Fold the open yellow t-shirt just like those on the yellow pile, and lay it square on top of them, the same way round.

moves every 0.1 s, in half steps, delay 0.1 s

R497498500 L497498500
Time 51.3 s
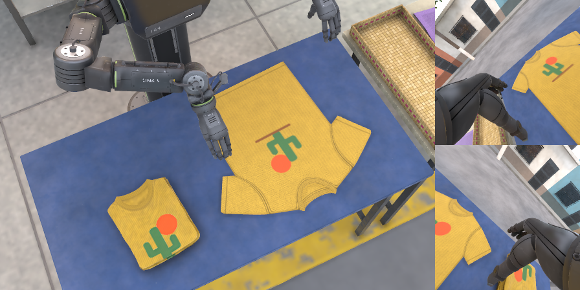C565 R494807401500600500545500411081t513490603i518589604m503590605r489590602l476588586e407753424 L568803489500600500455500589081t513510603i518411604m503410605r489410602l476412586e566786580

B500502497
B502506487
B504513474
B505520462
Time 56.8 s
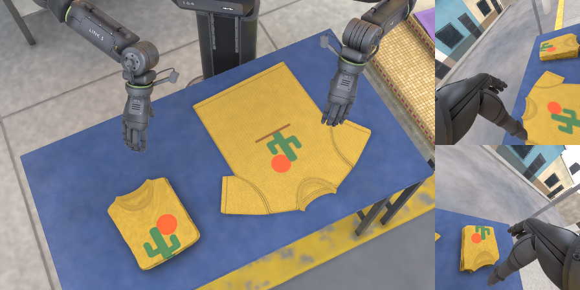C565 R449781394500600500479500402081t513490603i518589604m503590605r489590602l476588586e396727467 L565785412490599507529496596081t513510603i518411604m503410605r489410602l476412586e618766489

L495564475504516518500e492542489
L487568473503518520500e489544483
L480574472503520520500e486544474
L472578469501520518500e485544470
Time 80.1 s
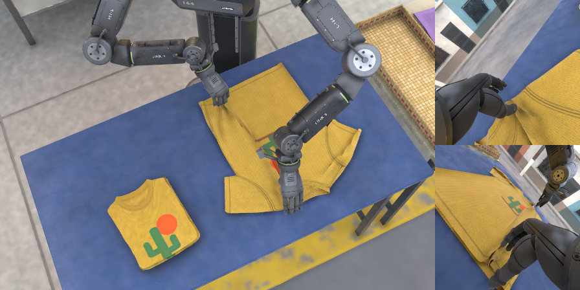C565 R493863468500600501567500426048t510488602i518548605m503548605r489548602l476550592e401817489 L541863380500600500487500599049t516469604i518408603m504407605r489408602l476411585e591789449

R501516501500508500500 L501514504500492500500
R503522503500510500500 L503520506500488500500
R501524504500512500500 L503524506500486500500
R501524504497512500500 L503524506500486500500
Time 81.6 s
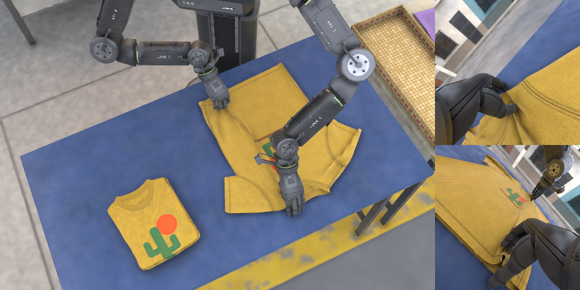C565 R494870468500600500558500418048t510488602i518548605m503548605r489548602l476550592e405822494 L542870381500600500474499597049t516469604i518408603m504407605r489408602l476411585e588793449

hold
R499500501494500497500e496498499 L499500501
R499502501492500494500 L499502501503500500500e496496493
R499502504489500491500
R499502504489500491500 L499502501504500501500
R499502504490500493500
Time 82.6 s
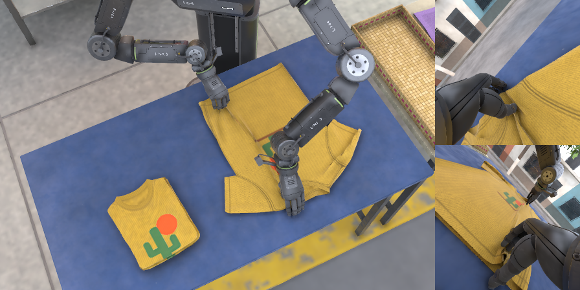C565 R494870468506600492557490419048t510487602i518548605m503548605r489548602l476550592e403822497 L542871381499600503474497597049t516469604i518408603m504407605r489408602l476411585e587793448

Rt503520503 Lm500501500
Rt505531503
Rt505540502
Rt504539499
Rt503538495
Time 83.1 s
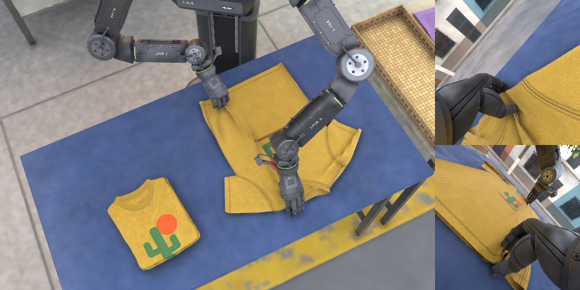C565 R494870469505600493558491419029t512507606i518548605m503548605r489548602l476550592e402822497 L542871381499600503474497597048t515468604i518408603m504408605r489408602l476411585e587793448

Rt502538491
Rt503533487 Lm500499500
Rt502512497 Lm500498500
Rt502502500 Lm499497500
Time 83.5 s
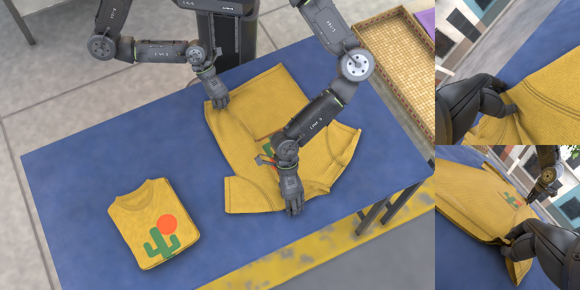C565 R494870468506600492557490419000t515539603i519552606m503550605r489548602l476550592e403822497 L542871381499600503474497597048t515469604i518408603m504408605r489408602l476411585e587793448

Rt501498501 Lm499497499
Rt501498500i499495499
Rt501499500 Lm500500499
Lm501502500
hold
Li500503501m500504501r500503500l500502501
Li501505502m500516502r500510502l501511506
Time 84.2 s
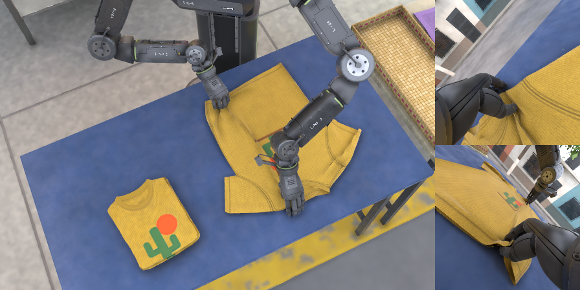C565 R494870468506600492557490419002t516535604i518551606m503548605r489548602l476550592e403822497 L542871381499600503474497597049t515469604i518408603m503407604r489408602l476411585e587793448

Li501515504m500519502r500519503l498514506
Li501519504m499517502r498519502l496517506
L500502503i501519503m498517500r498519500l497517505
Li500519501m498518499r499519498l498514502
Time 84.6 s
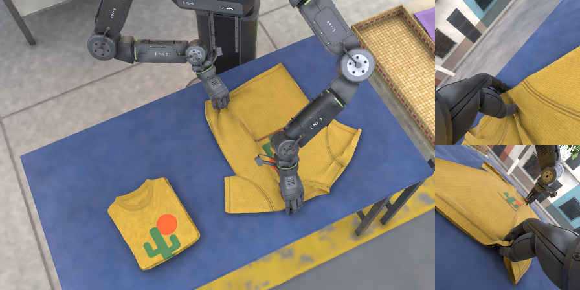C565 R494870468506600492557490419002t516535604i518551606m503548605r489548602l476550592e403822497 L542870380499600502474498597037t515470604i519422607m503419606r489425604l475427592e587793448

Li500519499m498519497r501517498l498509501
Li500519499m500515498r502515498l500507500
Li500519498m502512500r502513497l502507499
Li499519496m502510500r502512497
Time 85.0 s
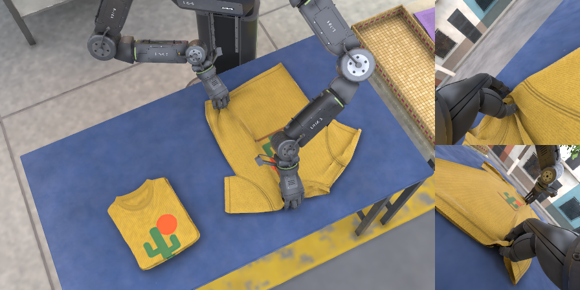C565 R494870468506600492557490419002t516535604i518551606m503548605r489548602l476550592e403822497 L542870380499600502474498597019t516470604i520437608m501440604r488446603l472441595e588793448

Li498518495m502511499l502505499
Li497518494m501512498l502505498
Li498513494l502505498
Li499506497
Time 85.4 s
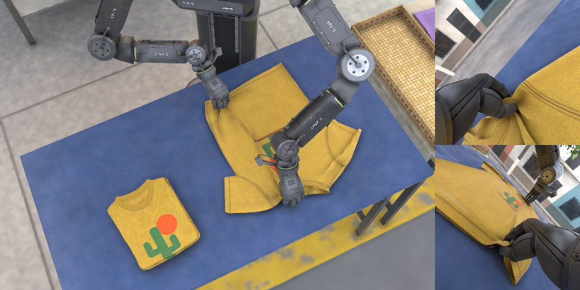C565 R494870468506600492557490419002t516535604i518551606m503548605r489548602l476550592e403822497 L542871381499600503474497597002t516469604i518456604m503453604r490457600l475449593e587793448

Li500503498
Li500501499
Rt497498500m500499500r500498500l500499500 Lt497500500i500497502m500498502r499496503l501501500
Rt497502500i500493499m500495500r500494500l500495500 Lt497496500i500500502m500501502r499500503l501505500
Li500502501r499501502
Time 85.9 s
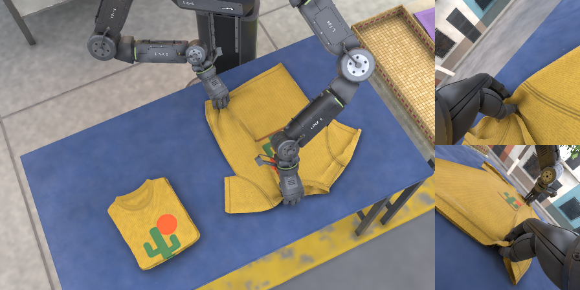C565 R494870468506600492557490419003t515534604i518550606m503548605r489547603l476549592e403822497 L542871381499600503474497597001t515469604i518455605m503457604r490456601l477452592e587793448

Ri500493499m500495500r500494499l501495500 Lt498496500i500505499m500504500r500505500l500505500
Rt498505500i499492499m501494500r500494499l501495500 Lt498494500i500507498m500505500r500505499l500505500
R499502501t499501499m501498499l501495500 Lt498495500
Ri499492498 Lt498498499i499505499
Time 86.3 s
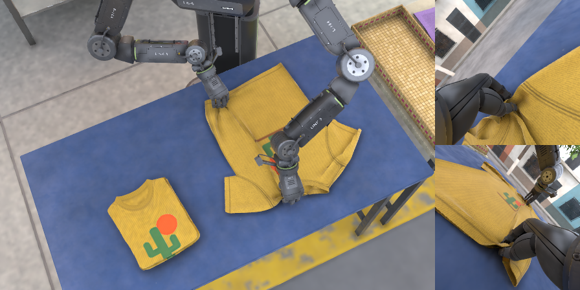C565 R494870468506599492557490419001t514532606i518547607m503545607r489540602l477543592e403822497 L542870381499600503474497597000t515468606i518456606m503459606r489460602l477459592e587793448

Rt500516494i499490496m500494497l500498500 Lt499483494i498510497m501506497
Rt503533485i498482492m501490495 Lt502467483i497519491m501510494r500501500
Rt506545472i497475486m501486493 Lt505455470i497526486m502514491
Rt506545469i497473485m501486492 Lt506455469i497526485
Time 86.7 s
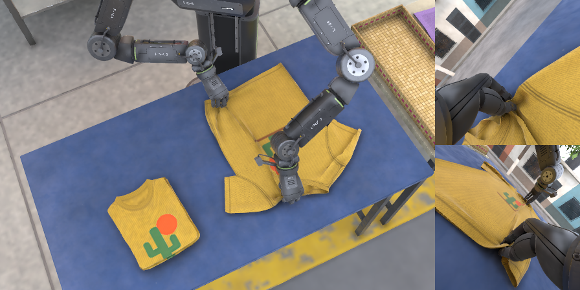C565 R494870468506600492557490419000t514533605i518546607m504544606r489538602l477540592e403822497 L542870381499600503474497597000t514467605i518457606m505460606r489461602l477461592e587793448

hold
Lt506459470
Lt506461471
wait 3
R499494501501500501500 L499496501
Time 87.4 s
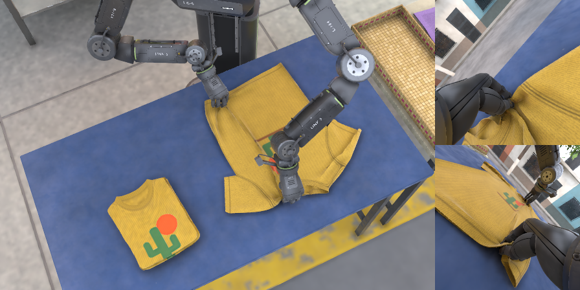C565 R494870468506600492558490419000t514535605i518547607m504544606r489538602l477540592e402822497 L542871381499600503474497597000t513462604i519454607m503461606r489462602l477461592e587793448

R497484503501498501500 L499488501499500499500
R497470503503496503500 L499478501
R497458503503494503500 L499468501496500499500
R496450504503488503500 L500458503
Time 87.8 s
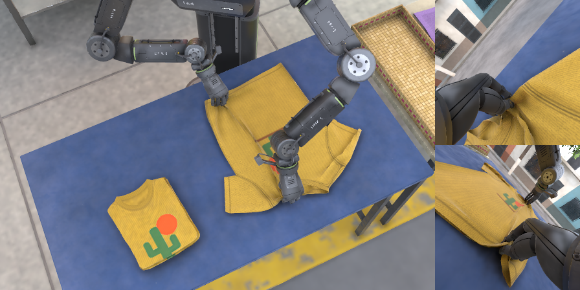C565 R494867468505600493559492419000t514536605i518547607m504543605r489538602l477540592e402821496 L542869381499600502474498597000t513462604i519454607m503461606r489462602l477461592e588792448

R494444503501482501500 L499450501496504499500
R493444501501476499500e478464463 L496446499497510500500
R492444500501474499500e475460460 L494446497499514499500
R490448501500472500500e475458460 L492446497500516500500
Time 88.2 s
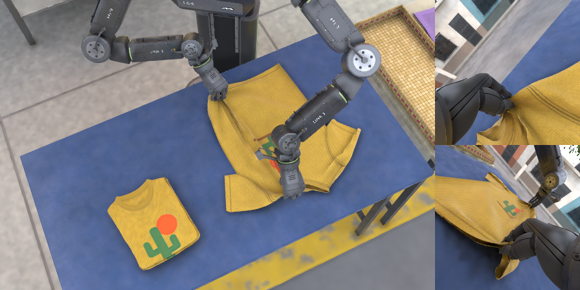C565 R493858468505600495567493426000t514536605i518547607m504542605r489538602l477540592e400818492 L542861380500600500477500597000t513461604i519454607m503461606r489462602l477461592e591789449

R490452501500474500500e476458464 L492446497500516500500
R489460500500476500500e476460470 L490450496500516500500
R490470499500478500500 L490458499500514500500
R492478500500482500500 L492468497500512500500
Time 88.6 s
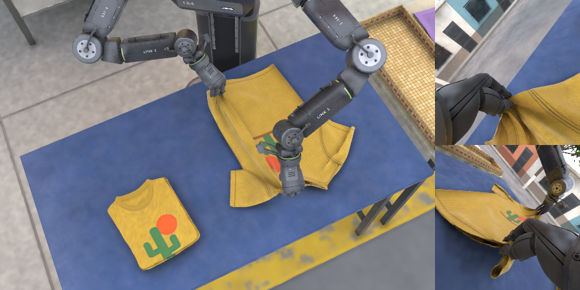C565 R492850468506600496577493437000t515536605i518547607m504542605r489538602l477540592e396811486 L541852379500600500487500599000t513461603i519455606m503461606r489462602l477461592e593785449

R493486499500488500500 L493476499500508500500
Lt507463472
R499496501
R500498503500498500500
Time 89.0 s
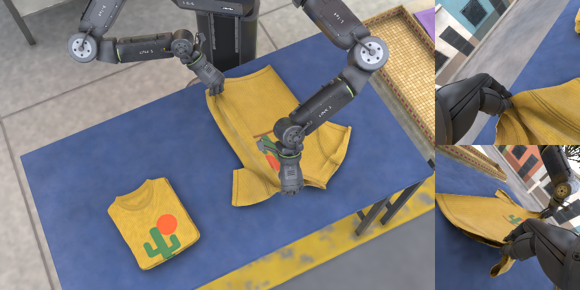C565 R491848467506600496581493442000t515536605i518547607m504542605r489538602l477540592e393807483 L540848379500600500491500600000t512460603i519454607m503460606r489462602l477461592e594783449

R500498503
hold
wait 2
R496492501499498499500 L496490501
R493484499500494497500 L493484499497502500500
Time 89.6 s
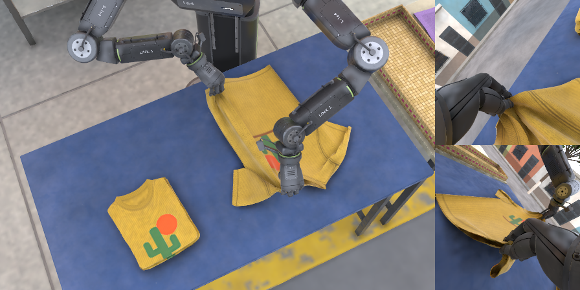C565 R491848467506600496582493443000t515536605i518547607m504542605r489538602l477540592e393807483 L540848379500600500491500600000t512460603i519454607m503460606r489462602l477461592e594783449

R487474496499488496500 L487472496
R484468493499484496500 L484466493496504499500
R479458490499480493500 L479454490494506500500
R477448489497476491500 L475446489494506500500
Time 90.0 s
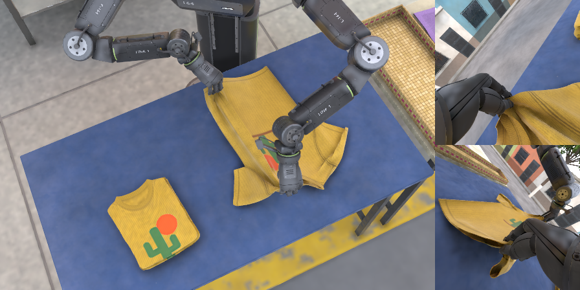C565 R489845467508600496585491448000t515536605i518547607m504542605r489538602l477540592e390803482 L538845378500600499492501600000t512460603i519454607m503460606r489462602l477461592e594782448

R473444487497474491500 L473442487494506500500e493480484
R473442487497472491500 L472442486493506499500
R470442487499472490500t505541470 L470440484492508500500
R472442486497472489500 L470440484492508500500
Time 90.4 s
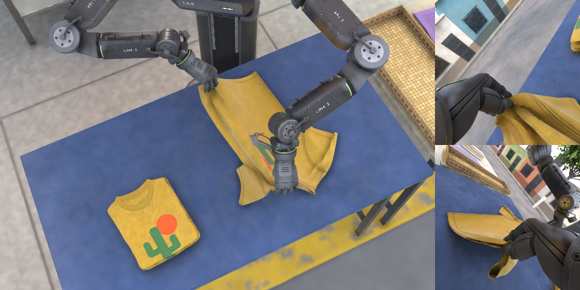C565 R485836464513599496591486461000t515536605i518548607m504542605r489538602l477540592e384792480 L534836375500600496496504600000t512460603i519455607m503460606r489462602l477461592e593779446

R472442486497472489500e465408498 L470440484493506501500
R472442486497472489500 L472442486494506500500
R470442484499472490500 L470442484494506500500
R470444484497472491500 L469442486493506499500
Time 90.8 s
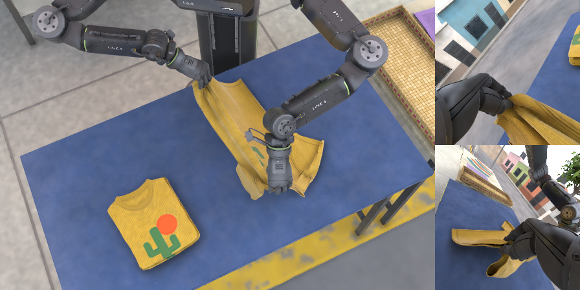C565 R481826462520598497595480477000t515536605i518548607m504541605r489538602l477540592e377778480 L529826372500600492500508600000t512460603i519455606m503460606r489462602l477461592e591777444

R470444484497474491500 L469442486492506500500
R470444484497474491500 L469442486492506500500
R470442487499480490500 L468442484493506501500
R470442487499486490500 L468442484493504501500
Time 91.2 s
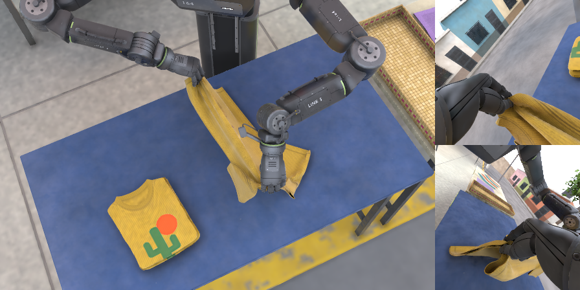C565 R476817458525597499597475492000t515537604i518548607m504541605r489538602l477540592e373766482 L524817369500599487503513599000t512460603i519455606m503460606r489462602l477461592e588775441

R469444488500492489500 L468444484493504501500
R468446487500496492500 L466444486492502500500
R466446486500498492500 L468444484493502499500e472480477
R468446484500498492500 L466444483493502499500e472476477
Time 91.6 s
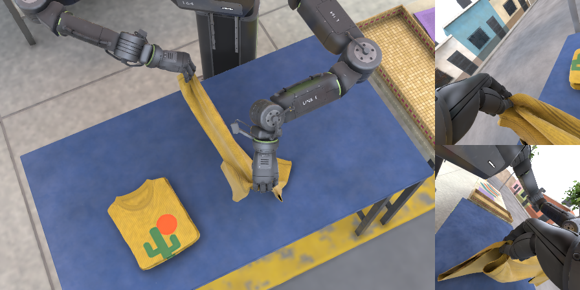C565 R471807456531595500595469499000t515537604i518548607m504541604r489538602l477540592e370764488 L518807366499599484506516598000t512460603i519454607m503460606r489462602l477461592e584772438

R468446484500498492500 L466446483493502501500
R468448484500500492500e490488524 L465446484493502501500
R465448484500500492500 L466446483493500501500e468472479
R466448486500500492500 L465444484492500500500e468462479
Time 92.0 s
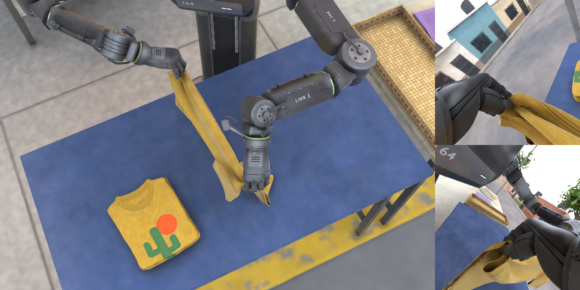C565 R465798453535594500594465499000t515537604i518548607m504541604r489538602l477540592e368762493 L512798363498598480507520598000t512460603i519455606m503460606r489462602l477461592e579769434

R465448484500498492500 L463446483492502500500e465462479
R465448484500498492500 L463446483493502501500e468460481
R463446483500500492500 L463448483493502501500e465462481
R463448483500500492500 L463446483493502501500e462462484
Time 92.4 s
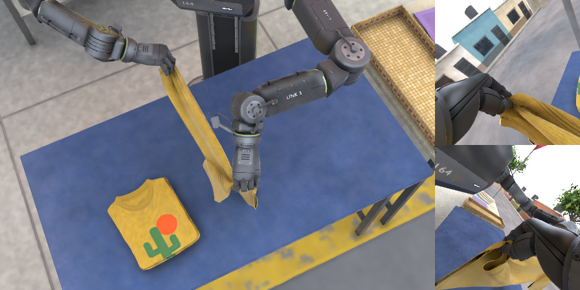C565 R459789450540592500592460500000t515537604i518548607m504541604r489538602l477540592e366761497 L506789359498597476507524597000t512460603i519455606m503460606r489462602l477461592e574762431

R463448483501500493500 L463446483493502501500
R463450483501498493500 L463448483493502501500
R468454484500498494500 L468454484494500500500
R472462486500500494500 L472460486494500500500
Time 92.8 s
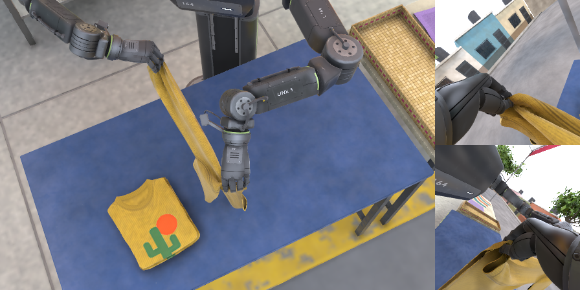C565 R452780446544590501590456500000t515537604i518548607m504541604r489538602l477540592e365760500 L499780356497596472508528596000t512460603i519455606m503460606r489462602l477461592e568757428

R479470490499500496500 L479470490494500500500
R484478493 L484476493
R492486497500500497500 L492484497
L497492500
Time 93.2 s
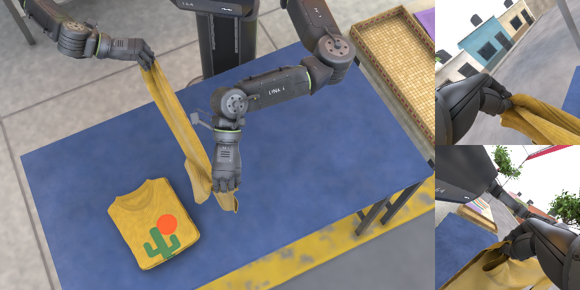C565 R448775444546589500589454500000t515537604i518548607m504541604r489538602l477540592e365759501 L495775353497595470508530595000t512460603i519455606m503460606r489462602l477461592e563754427

hold
hold
hold
hold
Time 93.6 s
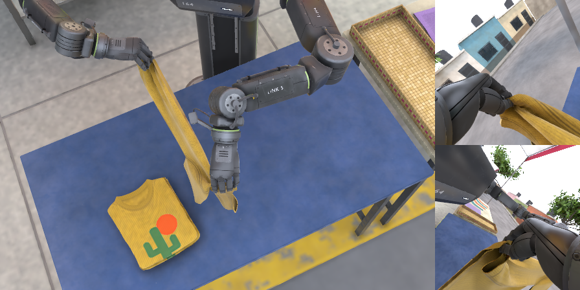C565 R448774444547588501588453500000t515537604i518548607m504541604r489538602l477540592e365759501 L494774353497595469508531595000t512460603i519455606m503460606r489462602l477461592e562754427

R503498503 L503500503
L506500503
hold
R503500503
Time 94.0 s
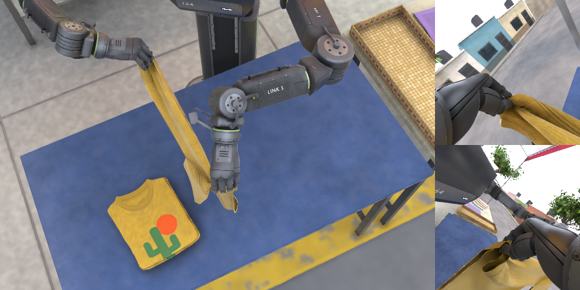C565 R448774444547588501588453500000t515537604i518548607m504541604r489538602l477540592e365759501 L494774353497595469508531595000t512460603i519455606m503460606r489462602l477461592e563754427

R503500503
hold
hold
hold
hold
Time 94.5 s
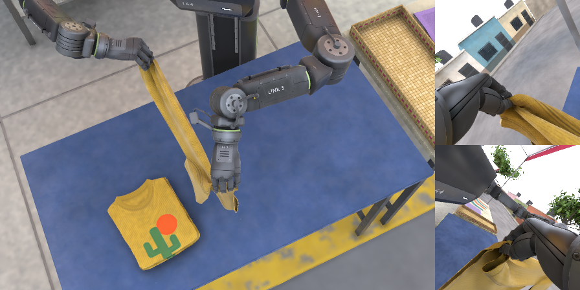C565 R448774444547588501588453500000t515537604i518548607m504541604r489538602l477540592e365759501 L495774353497595469508531595000t512460603i519455606m503460606r489462602l477461592e563754427

hold
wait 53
R508502506 L507502504
R514506509 L514506509
R523514514499500501500e503498494 L523514514501500499500
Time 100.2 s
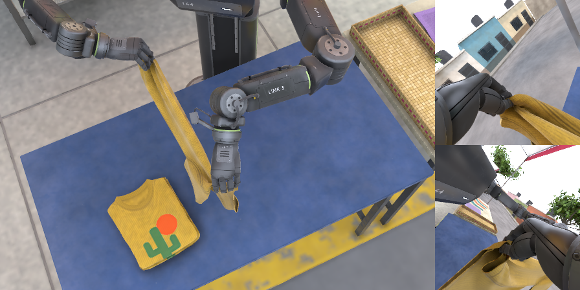C565 R448774444547588500588453500000t515537604i518548607m504541604r489538602l477540592e365759501 L495774353497595469508531595000t512460603i519455606m503460606r489462602l477461592e563754427

R530520519500500503500e501498493 L531520517504500499500
R538526521e503500492 L538528521
R545534526500500503500 L545534523506500500500
R548538526500498503500 L548538526506500500500
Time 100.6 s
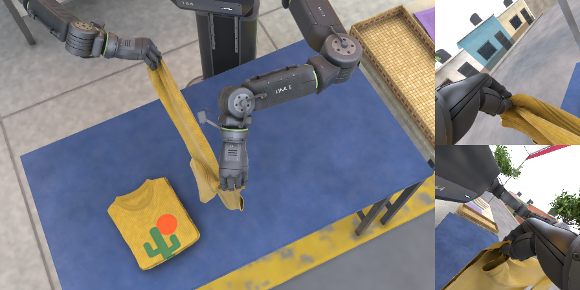C565 R453778446546589501589454500000t515537604i518548607m504541604r489538602l477540592e365759500 L500778356498596471508529595000t512460603i519455606m503460606r489462602l477461592e568755428

R549540527499498504500 L548540526
R548540526500498506500 L548542526504498499500
R546542527499498507500 L546542524504498499500
R545544526500498506500 L545544526506498500500
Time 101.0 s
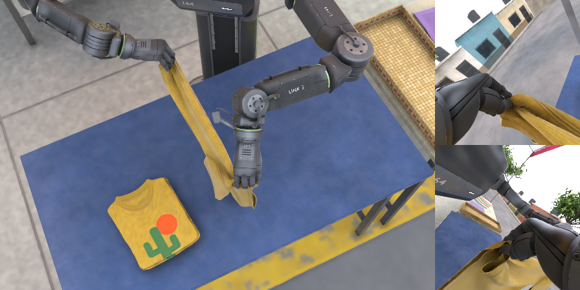C565 R461785450544590501590456501000t515537604i518548607m504541604r489538602l477540592e366760497 L508785360498596473507527596000t512460603i519455606m503460606r489462602l477461592e576759431

R545544526500498506500 L544546524
R545544526500498506500 L544546524506498500500
R544546524500498506500e514502466 L544546524
R542546526499498507500 L544544524504498499500
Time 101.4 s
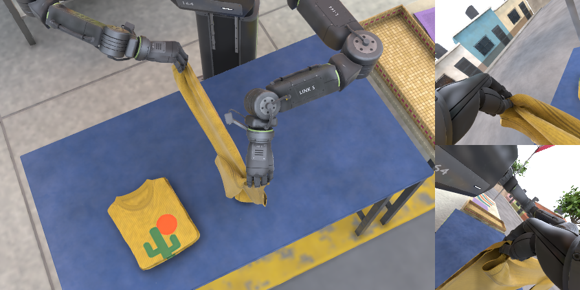C565 R469793454541591501591459502000t515537604i518548607m504541604r489538602l477540592e368762492 L516793364498597476507524597000t512460603i519455606m503460606r489462602l477461592e583762435

R542546526 L544546524504498499500e532510524
R542546526500498506500 L542546523e534506526
R544546524500498506500 L542546523503498500500e532510527
R544546524499500507500 L544546524504498501500
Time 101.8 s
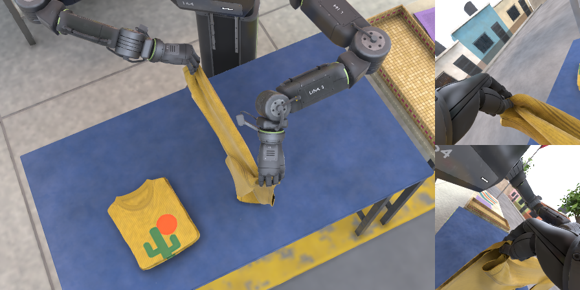C565 R476801458537593502593463503000t515537604i518548607m504541604r489538602l477540592e371762486 L523802367499598478506522597000t512460603i519455606m503460606r489462602l477461592e589764440

R545544526499502507500 L544546524506498500500
R545546526500504508500 L544546524
R545544526500504508500 L544546524504498499500
R542546526500504508500 L542546523t507464473
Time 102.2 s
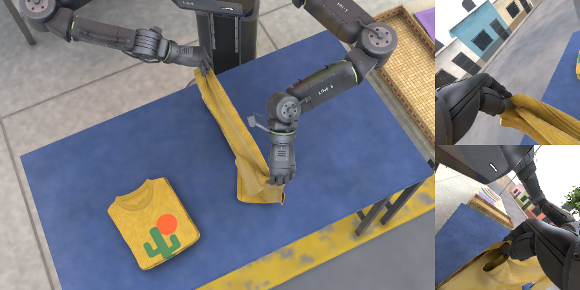C565 R484810462533594501594467501000t515537604i518548607m504541604r489538602l477540592e376761478 L530810371499598481505520598000t512460603i519454607m503460606r489462602l477461592e595767445

R542546526500504508500 L541546524504498499500
R542546526500504508500 L541546524503498500500
R544546527499504507500 L542546526504498501500
R542544526499504507500 L542546526504498501500
